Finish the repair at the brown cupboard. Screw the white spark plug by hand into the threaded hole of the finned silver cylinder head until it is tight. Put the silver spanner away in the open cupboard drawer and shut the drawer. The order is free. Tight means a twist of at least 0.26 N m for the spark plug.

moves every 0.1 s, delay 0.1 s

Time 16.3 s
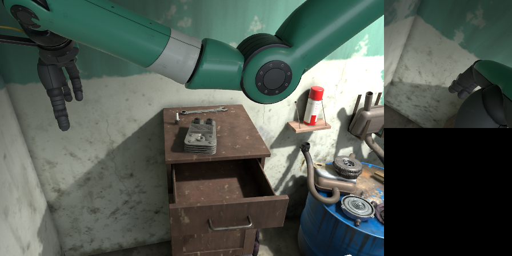C530 R431571395500600500476500597119t521486652i530630654m506630655

hold
Ri499500500m500498500
Ri497500500m500476498
Ri494500500m501446482
Ri493500499m502433454
Rm502452448
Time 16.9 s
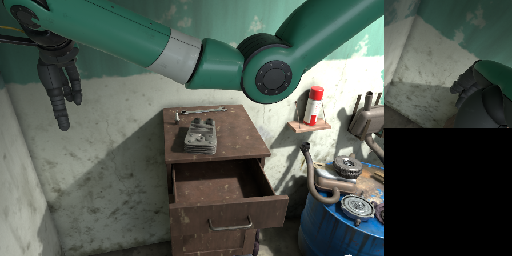C530 R431571395500600500476500597095t521486652i524628654m507575635

Rm502479463
hold
Rm501498492
Ri499499500m500500494
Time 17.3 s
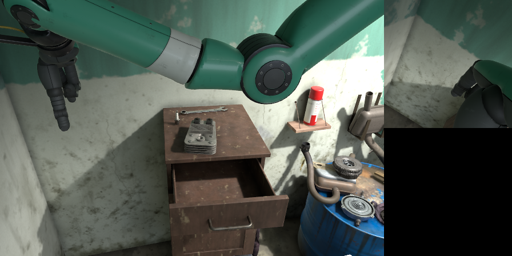C530 R431571395500600500476500597084t521486652i522625654m509554597

R507502508t500506501i499494500
R516506520t500511501i500489500
R522509528500501500500t500513501i500492499
R524510530t500513500
